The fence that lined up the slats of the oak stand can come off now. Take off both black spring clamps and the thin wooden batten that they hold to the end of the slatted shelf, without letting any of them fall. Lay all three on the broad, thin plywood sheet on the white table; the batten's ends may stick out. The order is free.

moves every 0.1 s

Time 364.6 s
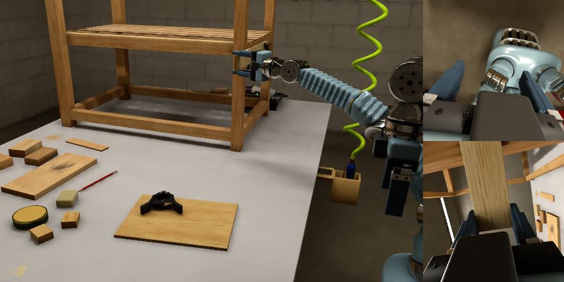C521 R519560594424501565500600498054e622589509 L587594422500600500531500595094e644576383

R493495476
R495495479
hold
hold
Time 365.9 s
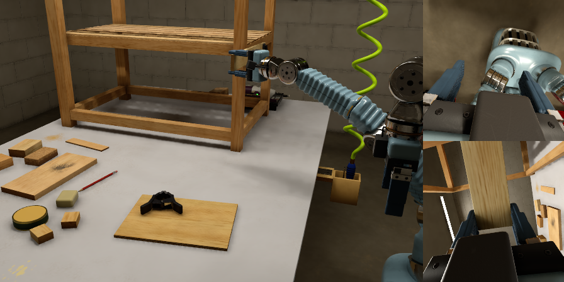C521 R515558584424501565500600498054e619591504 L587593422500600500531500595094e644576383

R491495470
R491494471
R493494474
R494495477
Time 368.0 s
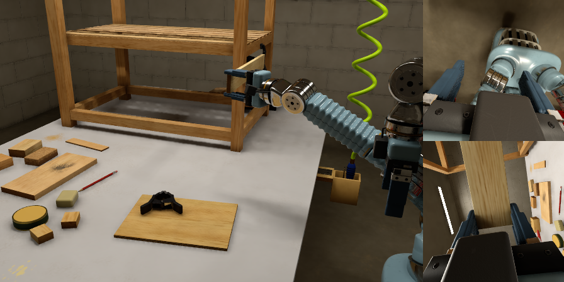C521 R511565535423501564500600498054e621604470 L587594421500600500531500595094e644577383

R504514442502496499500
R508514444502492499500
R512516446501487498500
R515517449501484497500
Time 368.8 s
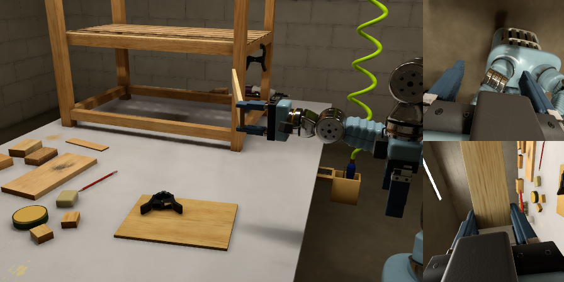C521 R518578499405503533504600503054e649591461 L587594421500600500531500595094e644577384

R505512481501479496500
R506511481501479496500
R506511482501479497500
R507511483500479497500
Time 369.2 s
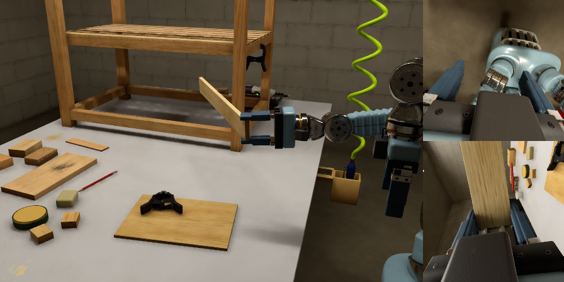C521 R519584491400507505507600506054e658575488 L587594421500600500531500595094e644577383

R507511483501479497500
R508510484501479497500
R507507487501481498500
R507506490501484498500
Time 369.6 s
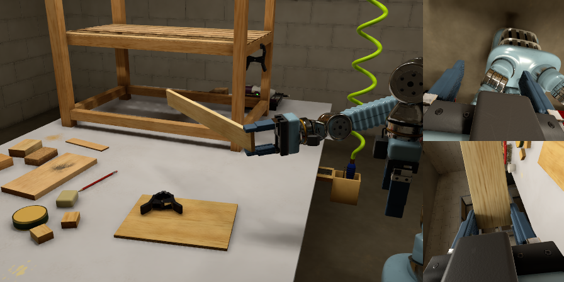C521 R522589484403511478509599509054e656573516 L587594421500600500531500595094e644577383

R506505491501487499500
R505506492501488499500
R504507493501488499500
R504507494501488498500
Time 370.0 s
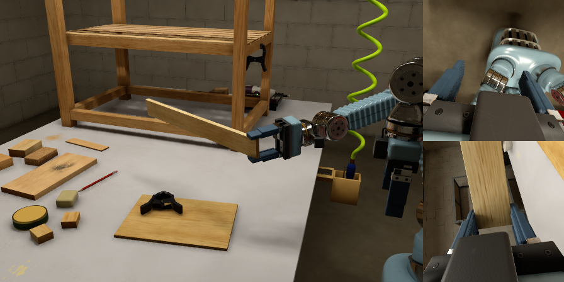C521 R524592479409513461509599511054e652576531 L587594421500600500531500595094e644577383

R504507493501488498500
R504507493500487498500
R505507493500486499500
R506508492500485498500
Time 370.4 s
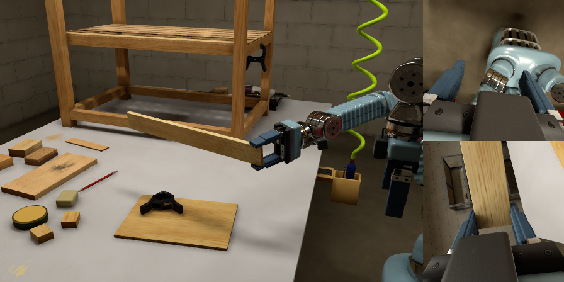C521 R526595474418516445510599514054e644584546 L587594421500600500531500595094e644577383

R507510490500483498500
R508511488501481498500e461549538
R508512489501480498500e459553532
R507514490502481497500e462548520
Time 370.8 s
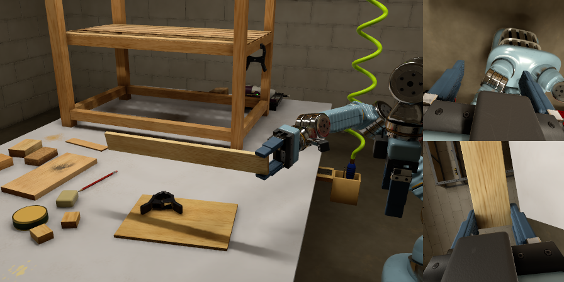C521 R530599469435519427508598518054e631601560 L587594421500600500531500595094e644576383

R505520491503483496500e468540510
R501530495508487496500
R496541498513492496500
R492550501518496496500
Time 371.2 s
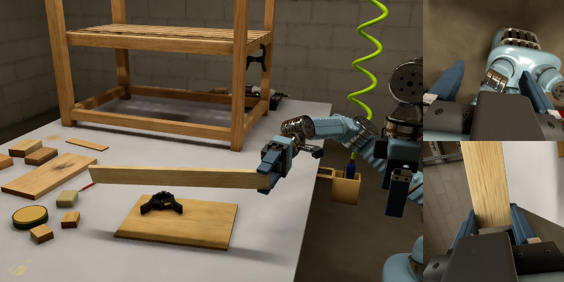C521 R531610466451530418510595529054e621612561 L587594421500600500531500595094e644576383

R490554503520499495500
R491552504521499496500
R493546505521499497500e491494483
R495537504521499497500e491492480
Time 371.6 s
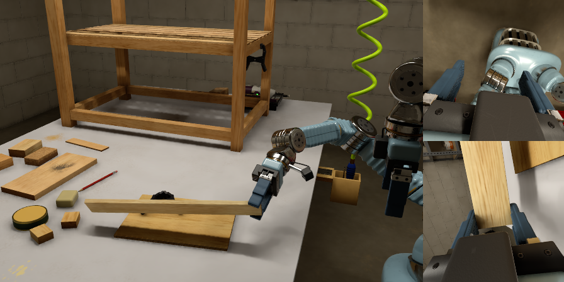C521 R527631467456554428515583553054e617610555 L587594421500600500531500595094e644577383

R498526503521500497500e493489477
R500517502522499498500
R501513502522499499500
R501513502522499498500
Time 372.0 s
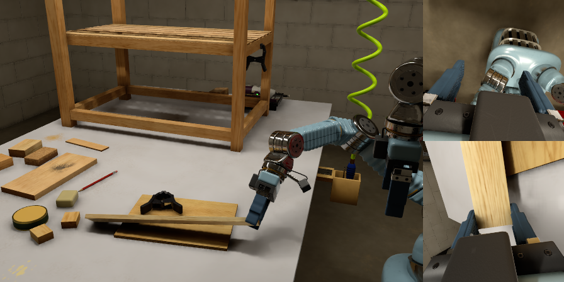C521 R526640467460574446518564574054e615606546 L587594421500600500531500595094e644577383

R501512503521499498500
R501512503521499497500
R502512503521499496500
R502512502521499496500
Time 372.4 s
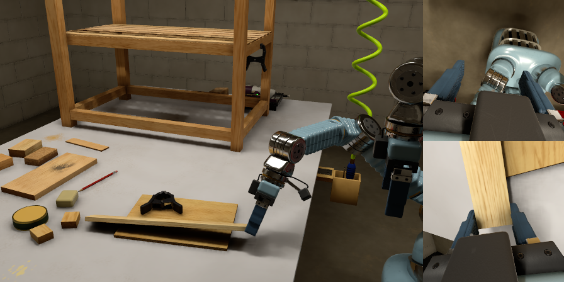C521 R526645468462587468518540590054e612602535 L587594421500600500531500595094e644577383

R502511502521500496500
R502511503521500497500
R502510503520500497500
R502507502517499497500
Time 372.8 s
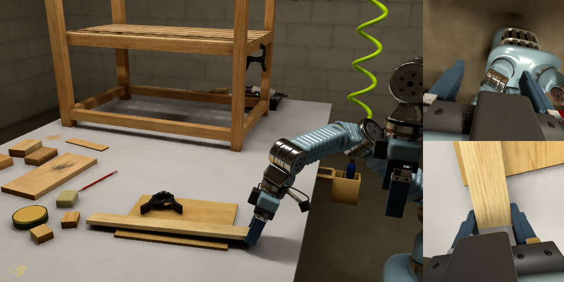C521 R527650469465594494519513597054e610602523 L587594421500600500531500595094e644577383

R501504501513499497500e491506479
R501502501508499498500e493505488
hold
R502499500501500500500
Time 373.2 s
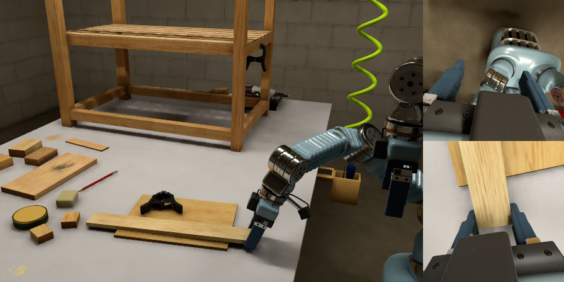C521 R527651470467594506519500598054e607603517 L587594421500600500531500595094e644576383

hold
hold
R501498501500499500518
hold
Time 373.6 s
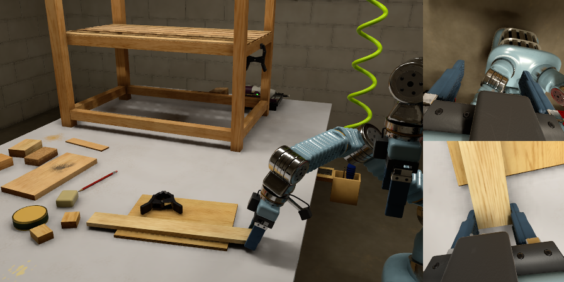C521 R527651470467594506518500598059e608603517 L587594421500600500531500595094e644576383

hold
hold
R501497500
R501490500
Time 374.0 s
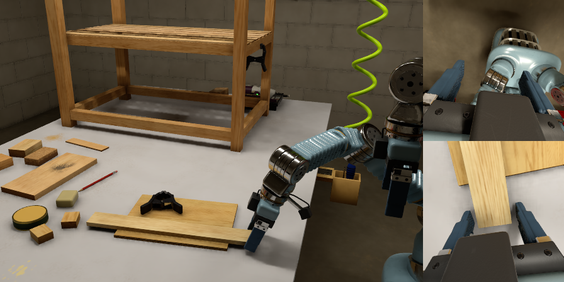C521 R527651470467594506518500598072e608603517 L587594421500600500531500595094e644576383

R501480500
R504465499
R508454498499500500495
R513449497499500501500
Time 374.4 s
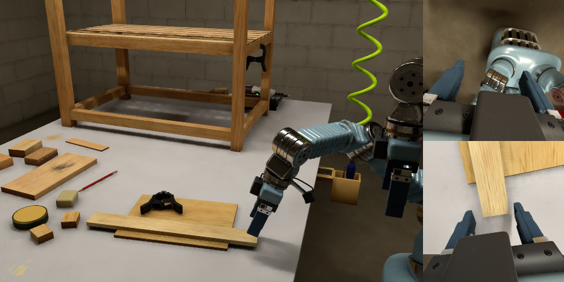C521 R528638469467594505518501598067e609600514 L587594421500600500531500595094e644576383

R512452499497500503509
R500462506492499507500e510492512
R484473515487498512512e508496530
R469484524482497517500
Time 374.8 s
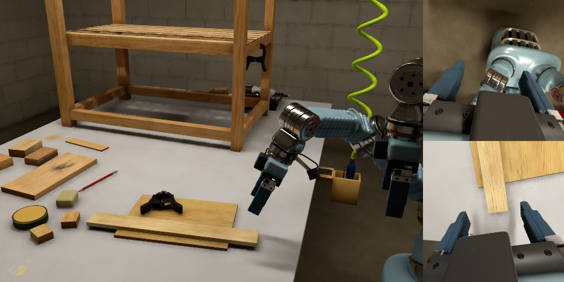C521 R526625472457590494515514598087e613597517 L587594421500600500531500595094e644577384

R463487530479498520503
R464487538479500522500
R468484545480502523500
R473481551482504524500
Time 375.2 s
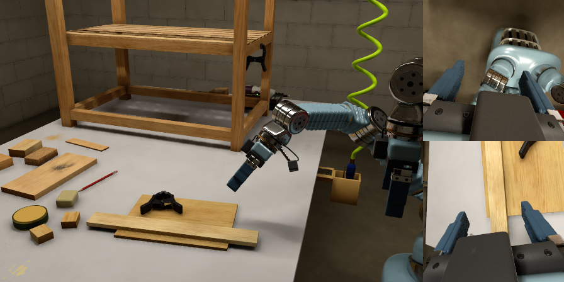C521 R514621484437573474508539592090e619597537 L587594421500600500531500595094e644577383

R477480555483506524500
R484479558485508523500e529501542
R490480561487510521500e531499534
R497481561490511519500e532493524
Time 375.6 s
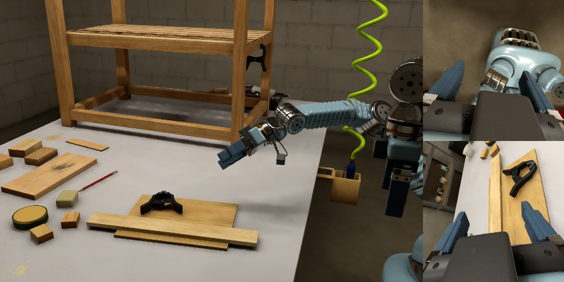C521 R506612509414542471502560580090e630597553 L587594421500600500531500595094e644576383

R500482560492512518500
R502484550494510515500
R502488540495508512500
R502491532496507510500
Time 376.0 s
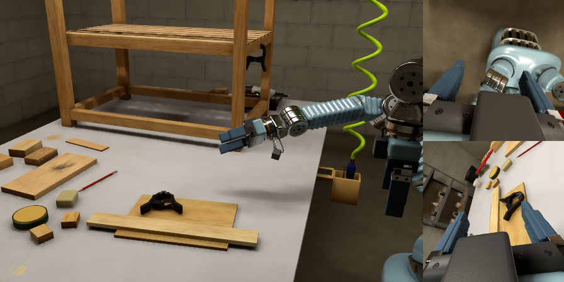C521 R507608527405523479500567575090e640591556 L587594421500600500531500595094e644576383

R504491532496507509500
R508489534497508509500
R510488537498509509500
R512489538499510509500
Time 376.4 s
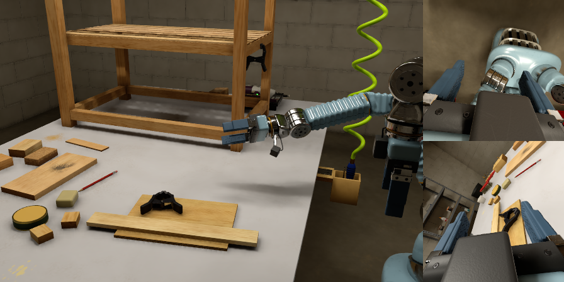C521 R509604540401510488499569572090e645583545 L587594421500600500531500595094e644576383

R517489546499512510500
R522489554499514511500
R526488559499516513500
R527488561499517513500
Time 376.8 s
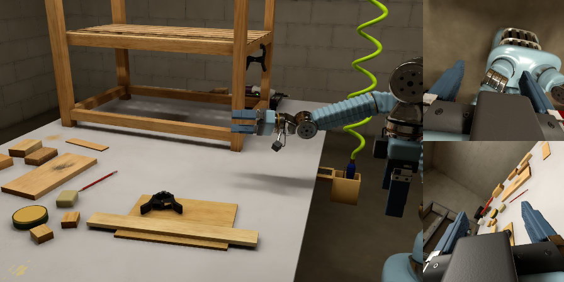C521 R516601557400497504501571571090e651580543 L587594421500600500531500595094e644576383

R529488559500517513500
R530488557500517513500
R535490553501517512500
R541491550502518511500
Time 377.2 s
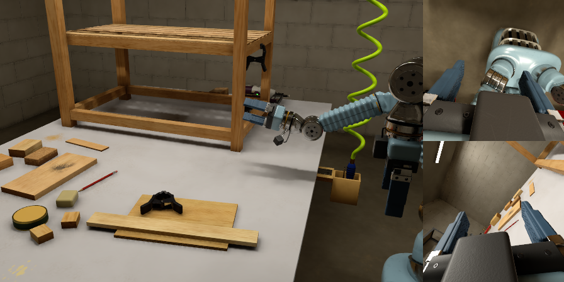C521 R530597582406479528506571570090e655580544 L587594421500600500531500595094e644576383

R547492546503518510500
R550492543504518509500
R551492542504519509500
R551492541504519509500
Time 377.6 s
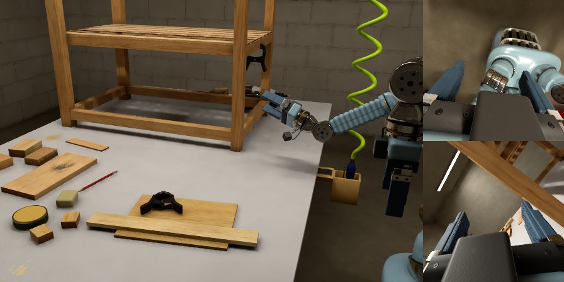C521 R549594599419466549514569571090e663578545 L587594421500600500531500595094e644576383

R550492540504519509500
R550492541504518509500
R542492542504516508500
R532492543503513507500
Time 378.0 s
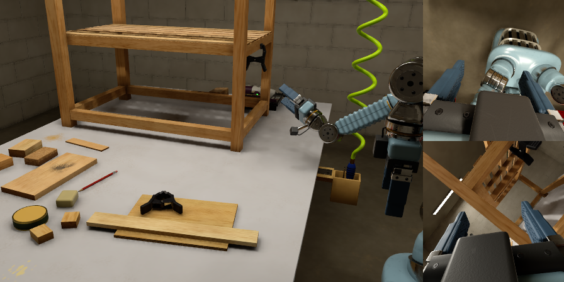C521 R566591616437456563523567570090e666578546 L587594421500600500531500595094e644576383

R515492544502508504500
R502492546
R492492548
R489492548
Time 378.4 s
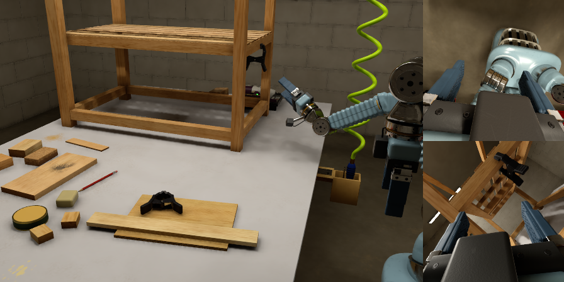C521 R567589634441453566525567570090e660581550 L587594421500600500531500595094e644576383

R489492549
R489492548500500500500
R489492548
R488492547
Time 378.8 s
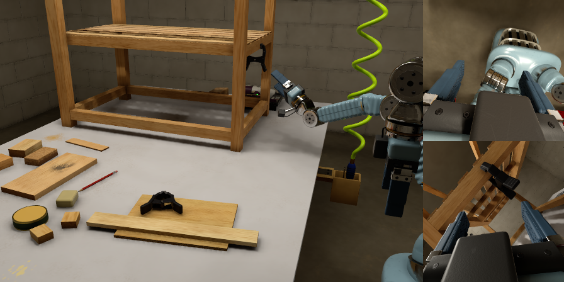C521 R562586653441453566525567570090e649588557 L587594421500600500531500595094e644576383

R488491545
R487490541
R488490530
R490491519
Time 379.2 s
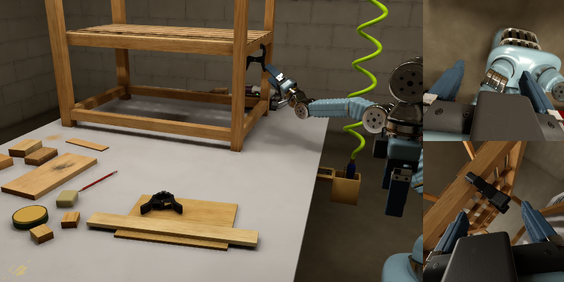C521 R557583668441453566525567570090e640599565 L587594421500600500531500595094e644576383

R494494508
hold
hold
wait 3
R500497498
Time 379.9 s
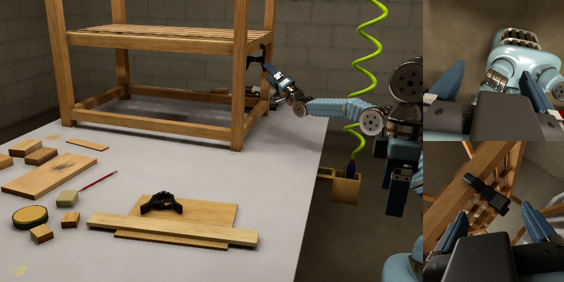C521 R556582669441453566525567570090e638601566 L587594421500600500531500595094e644576383

hold
R500498498
hold
R500498499
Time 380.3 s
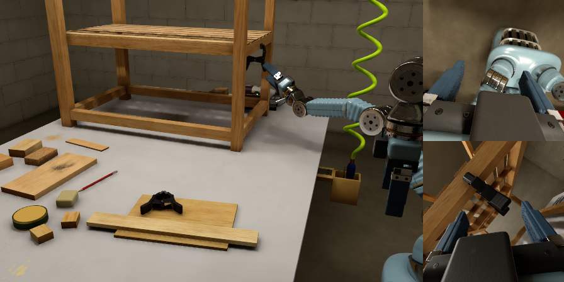C521 R556582669441453566525567570090e638601566 L587594421500600500531500595094e644576383

hold
R500497500
R499495502
R496493505
R494490508500500501500
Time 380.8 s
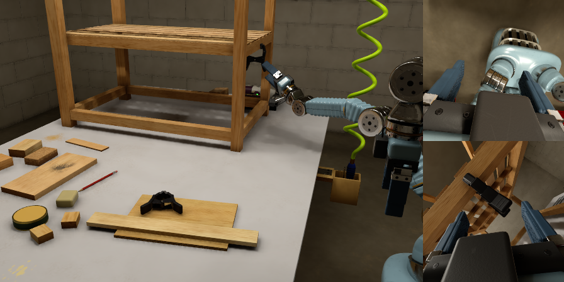C521 R555581670441453566525567570090e637603567 L587594421500600500531500595094e644576383

R492489509500500501496
R492487508
R492488503500500500487
R493490496
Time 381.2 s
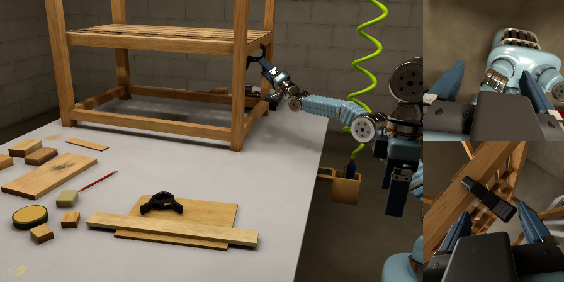C521 R552578674441453566525567570074e633609570 L587594421500600500531500595094e644576383

R494489488501500501485
R493488483
R493487482502500501486
R494489483
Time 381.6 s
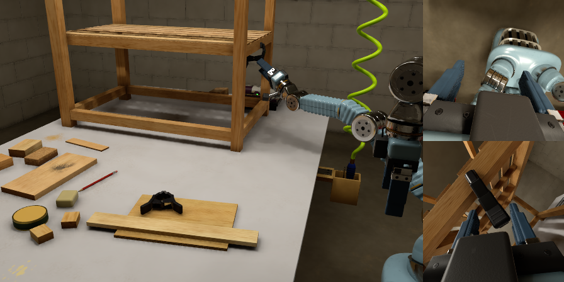C521 R549576669442453566525567570047e633606567 L587593421500600500531500595094e644576383

R495491486501500500493
R496493489
R497495492500500500460
hold
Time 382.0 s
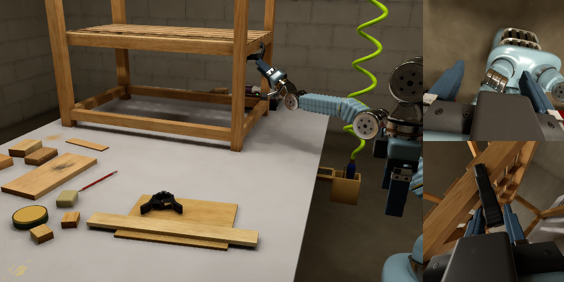C521 R547574665442453566525567570034e633604565 L587594421500600500531500595094e644576383

hold
hold
hold
hold
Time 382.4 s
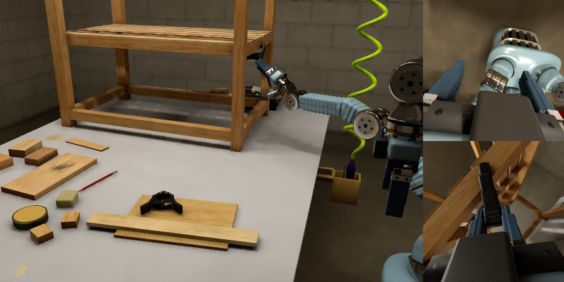C521 R547573664441452565525566571029e633603565 L587594421500600500531500595094e644576383

R501502501
R501504500
R501507497
R501511494
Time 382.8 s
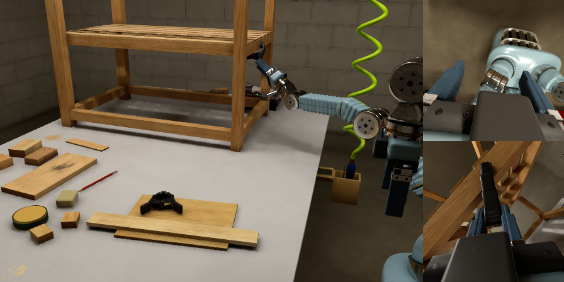C521 R547573663441451565524565572028e633603565 L587594421500600500531500595094e644576383

R500516492
R499518489
R499518486498500500500
R499519484e501490489
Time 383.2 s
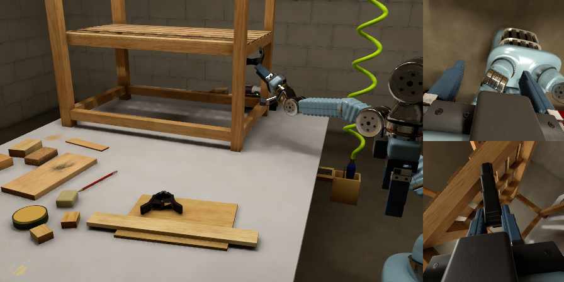C521 R546579660442452566525566571028e634601562 L587594421500600500531500595094e644576383

R501518481
R503519477499501500500
R510515468499502500500
R514517461497503499500
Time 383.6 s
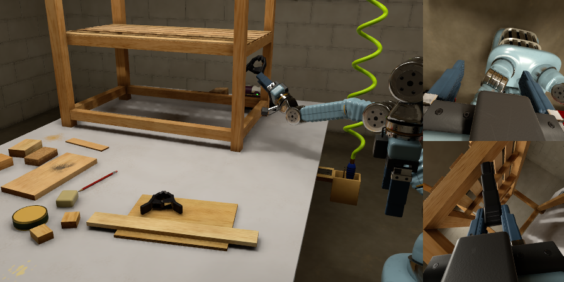C521 R548586650442454568526568569027e637595557 L587594421500600500531500595094e644576383

R518517453496504499500
R519517448495503499500
R517515444493501499500
R515511443491499499500
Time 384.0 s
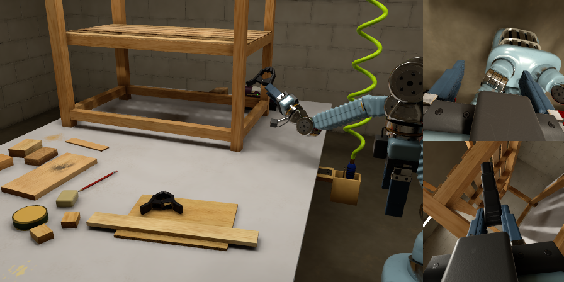C521 R555593630444460573529573562027e648584549 L587594421500600500531500595094e644576383

R513508442491498498500
R512508441490497498500
R510508440490496498500
R506509440489496498500
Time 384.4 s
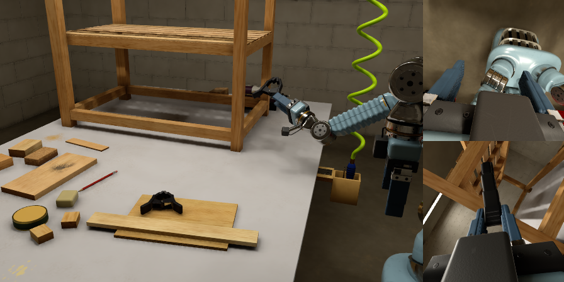C521 R559596608440472575529580553027e662578544 L587594421500600500531500595094e644576383

R497510442489495498500
R487510444489495498500
R477511445489494497500
R473511446488494497500
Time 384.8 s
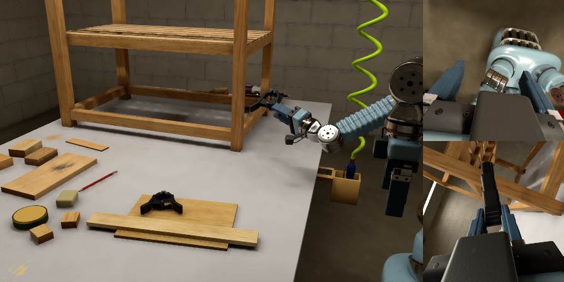C521 R554601587434485574528586543027e666576540 L587594421500600500531500595094e644576383

R470512446488494497500
R470511447488494497500
R470511447488494497500
R470511445488493498500
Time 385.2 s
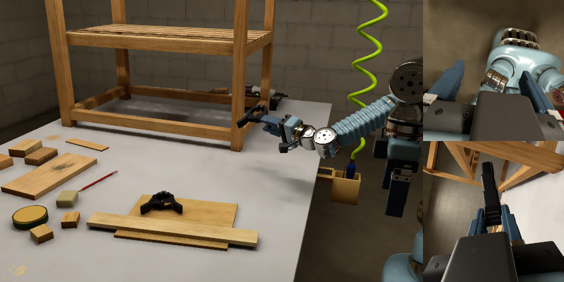C521 R544605569429498571529590531027e659576536 L587594421500600500531500595094e644576383

R470511445488494498500
R471511447488494498500
R471511447488494497500
R471511447488493497500
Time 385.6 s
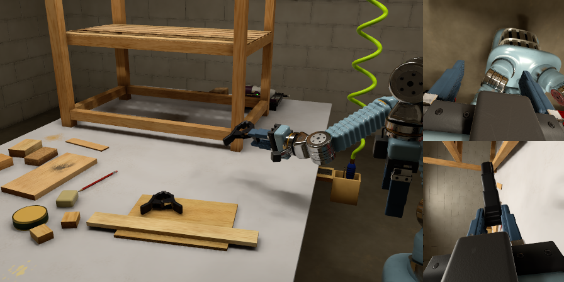C521 R532610548424512564530594518027e649577531 L587594421500600500531500595094e644576383

R470511446488494498500
R470510445488494498500
R471510445488494498500
R472510446488493498500
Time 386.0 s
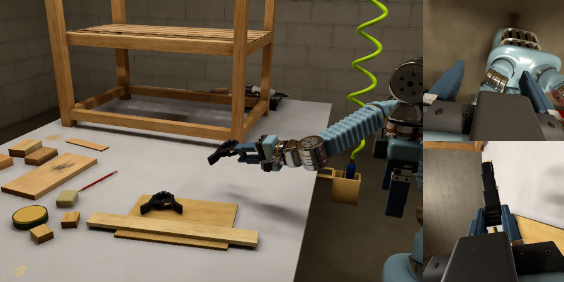C521 R519616524420526554533594504027e639579524 L587594421500600500531500595094e644576383

R471510446488493498500
R472510447488494498500e473513478
R473511449488494498500e473515477
R475513452489494498500
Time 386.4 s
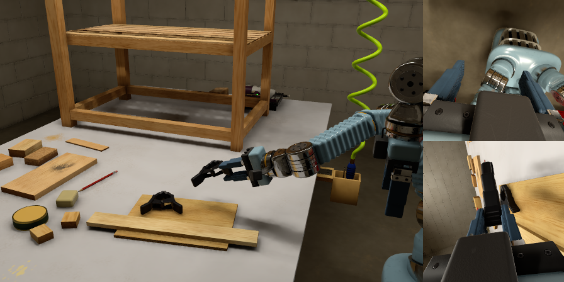C521 R508621503417537542537592491027e628584515 L587594421500600500531500595094e644577383

R482519466492496499500
R489525478495497499500
R495528490
R499526497
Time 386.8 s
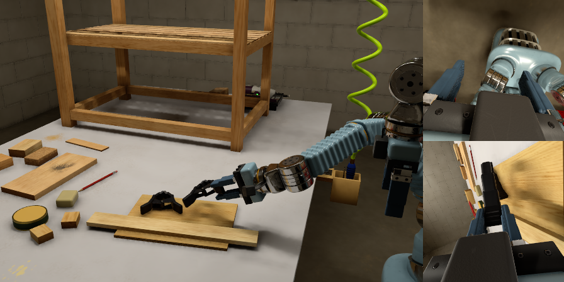C521 R503631495416541537539591487027e622589511 L587594421500600500531500595094e644577383

R501522501
R501517501
R501512501
R501507501
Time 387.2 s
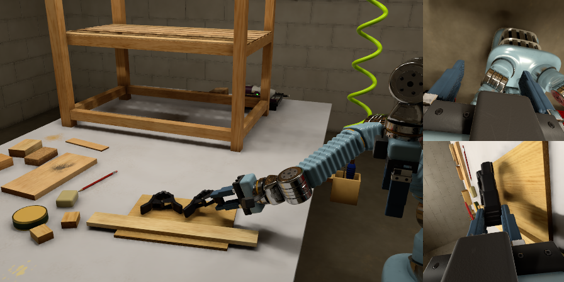C521 R503638495416541537539591487027e620590510 L587594421500600500531500595094e644577383

R501502501
hold
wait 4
R502498501
R502498502
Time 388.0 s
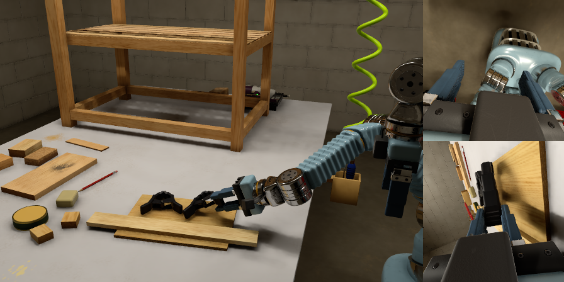C521 R504639495416541537539591487027e620591510 L587594421500600500531500595094e644577383

hold
hold
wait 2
R502499500501500501500
R502501500
